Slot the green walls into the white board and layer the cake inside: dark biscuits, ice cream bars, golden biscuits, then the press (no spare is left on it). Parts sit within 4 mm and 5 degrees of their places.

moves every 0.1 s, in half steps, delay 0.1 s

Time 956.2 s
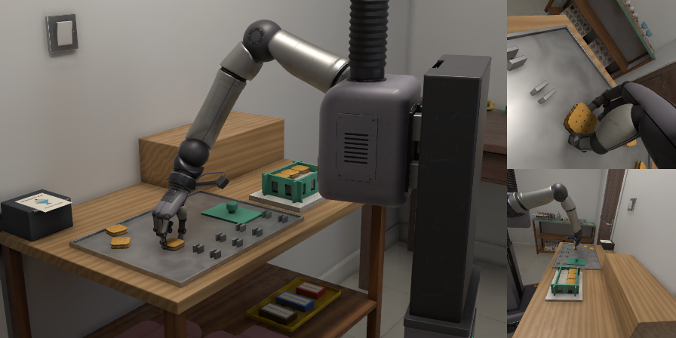C517 R452646604500600500442500419024t513514604i513564605m506537561r492534554e504540629

R594468593m500500497r500500498
R600468596500502500500r500500498
R601466597m500500497r500500498
R603468598501502499500
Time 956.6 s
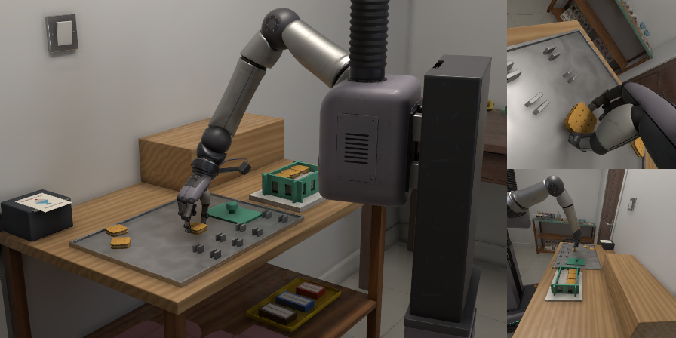C517 R465642618500600500441499419023t513514604i513564605m506537557r492534551e515535637

R603468598500502497500m500500497r500500498e574466526
R603468598500502497500e570468519
R601466600e568472516
R601466600500502500500m500501498r500501498e565476513
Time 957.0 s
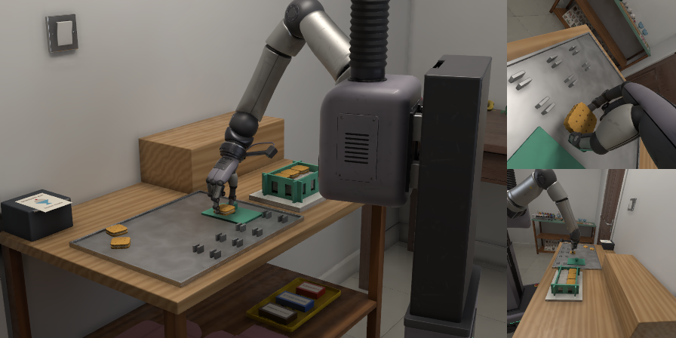C517 R481637634500600500440500420023t513514604i513564605m506537554r492534549e528529642

R601466600500502500500
R601468600501504499500
R601468600
R601468600r499501500
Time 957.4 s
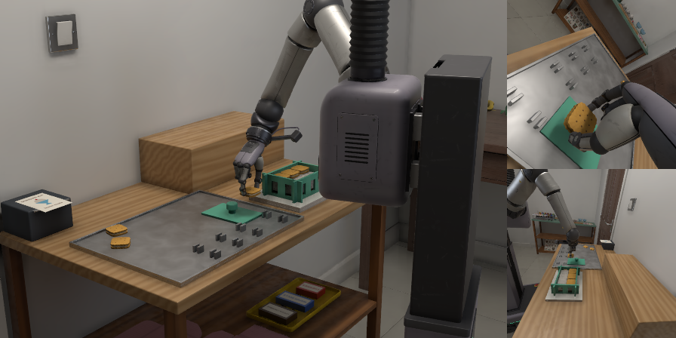C517 R497632650499600499439499421024t513514604i513564605m506538553r492535547e538526644

R600470596500502500500e545504512
R598474594
R594480593500502500500
R589488587
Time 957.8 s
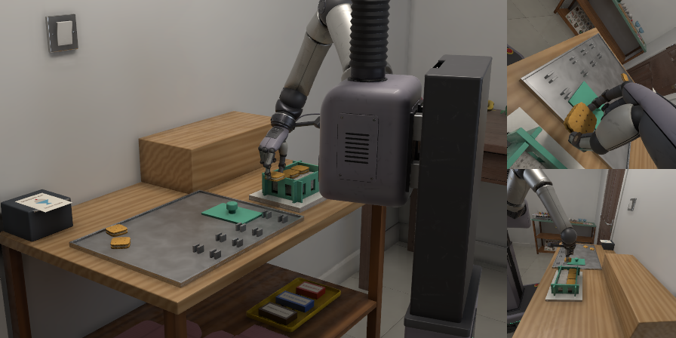C517 R512627666499600500438499422024t513514604i513564605m506538552r491536547e546526646

R575504572500502497500
R558516555
R535518533
R518512516
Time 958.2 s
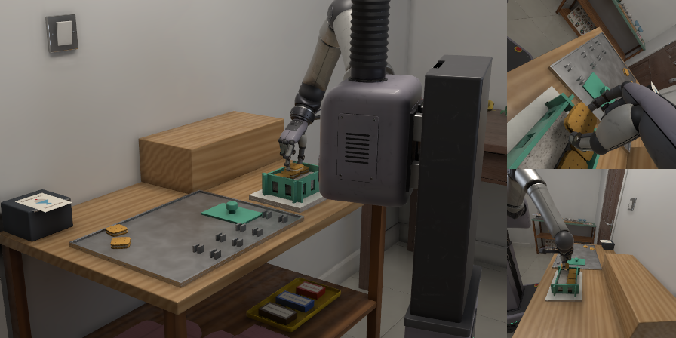C517 R524627679500600499437499422024t513514604i513564605m506538552r491536547e551530650

hold
hold
hold
hold
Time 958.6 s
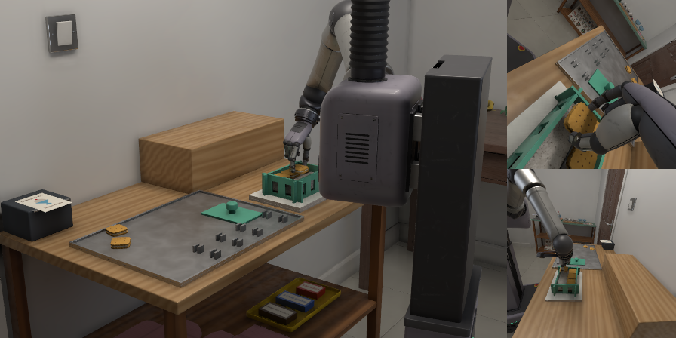C517 R527628681500600499437500423024t513514604i513564605m506538552r491536547e552532651

hold
R499498499
R497498497
R496498498
hold
R499498499
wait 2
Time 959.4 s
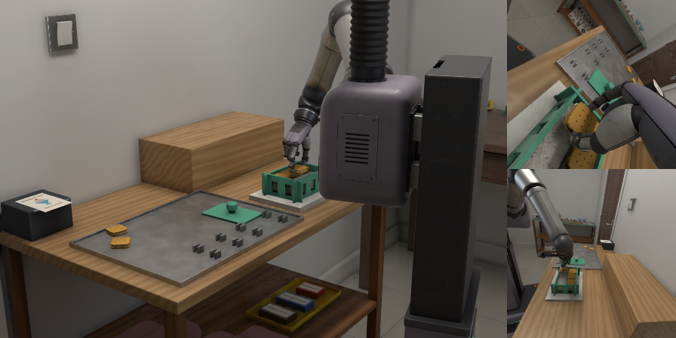C517 R526628681500600499437500423024t513514604i513564605m506538552r491536547e552532651

R501504499501500501500
R501508501501500504500
R503514500
R501514499
R503514497
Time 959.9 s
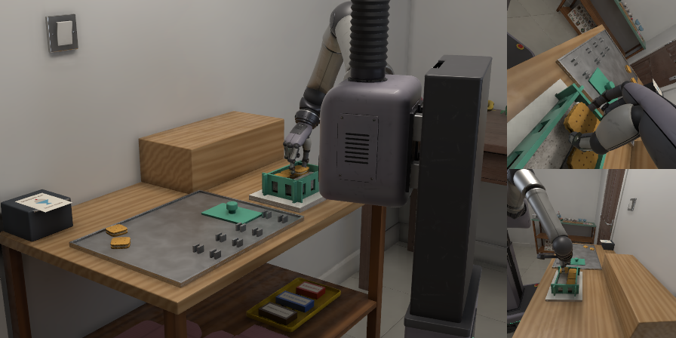C517 R527630681499600500437499423024t513514604i513564605m506538552r491536547e553534652

R502512496
R502514496
R500516497
R500516497
